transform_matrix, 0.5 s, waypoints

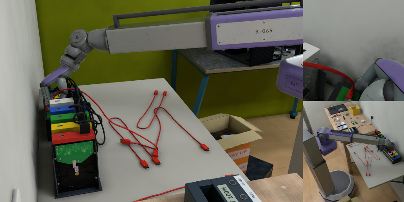R 680 -516 100, 10 36 -93, 96 -29 -1, 0, tips 17 41 122, 16 64 123, 7 33 70, -8 29 64, -17 31 57. Base. Camera 1007 474 604, -52 -74 -43, -82 57 2
matrix: 0.276 0.956 0.098 0.680 0.884 -0.292 0.364 -0.516 0.377 -0.014 -0.926 0.100; gripper: 0.000; thumb: 0.017 0.041 0.122; index: 0.016 0.064 0.123; middle: 0.007 0.033 0.070; ring: -0.008 0.029 0.064; little: -0.017 0.031 0.057
base: 0.000 0.000 0.000

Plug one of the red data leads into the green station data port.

matrix: 0.278 0.956 0.089 0.677 0.885 -0.291 0.364 -0.513 0.374 -0.023 -0.927 0.088; thumb: 0.022 0.078 0.098; index: 0.024 0.023 0.102; ring: -0.008 0.029 0.063; little: -0.016 0.031 0.058
